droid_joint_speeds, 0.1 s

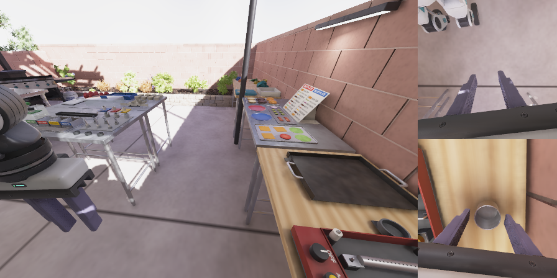R joints 78 109 -94 66 -80 78 -21, 167 -758 907, 0 0 -100, -39 -92 0, 76. L joints 114 68 -93 128 -71 99 -118, 331 269 1064, 0 0 -100, 0 100 0, 47. Torso joints 389. Base. Camera 160 -3 1380, 85 -3 -52, -3 -100 0

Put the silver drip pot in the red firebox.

[0.16, -0.02, -0.15, -0.01, -0.05, -0.02, 0.01, 0.41, -0.01, 0.00, 0.00, 0.00, -0.01, -0.01, 0.00, 0.64, 0.002, 0.000, 0.000, 0.00]
